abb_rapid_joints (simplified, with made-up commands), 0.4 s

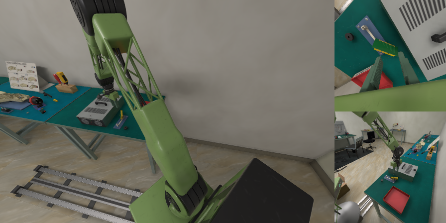R joints -2 34 108 0 38 72, 802 25 120, 0 0 -100, 94 34 0, 40. Torso joints 566. Camera 5 142 693, 57 -47 -67, -63 -78 0
MoveAbsJ [-2.0,33.7,108.0,-0.2,38.4,72.0], v10, fine, tool0;
g_MoveTo 40.3;
Set_torso [565.7];

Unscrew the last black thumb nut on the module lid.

MoveAbsJ [-1.1,39.0,93.6,-0.3,47.1,103.4], v300, fine, tool0;
